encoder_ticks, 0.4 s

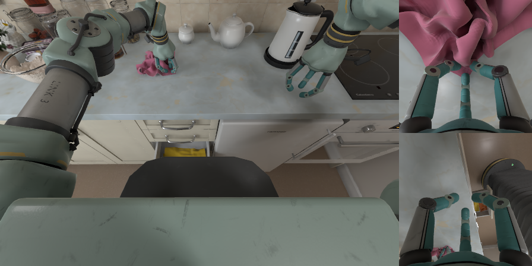R joints 101 59 -89 107 140 -122 -47, 459 -329 1040, 0 0 -100, -73 68 0, 29, tips 0 -23 147, 19 11 146, -20 11 146. L joints 93 8 -114 36 -96 82 -5, 713 141 927, 17 -3 -98, 98 -12 18, 20, tips 0 18 147, 16 -9 146, -15 -9 146. Torso joints 369. Base. Head 0 60. Camera 93 -2 1386, 50 0 -87, 0 -100 0
3197,2720,1038,3269,3641,665,1519,29,0,-23,147,19,11,146,-20,11,146,3110,2138,755,2452,959,2986,1992,20,0,18,147,16,-9,146,-15,-9,146,369,0,0,2048,2047,2730

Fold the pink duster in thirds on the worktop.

3197,2720,1038,3268,3641,665,1519,29,0,-23,147,20,11,147,-20,11,147,3134,2192,748,2609,939,2962,2075,20,0,18,147,16,-9,146,-15,-9,146,368,0,0,2048,2047,2730
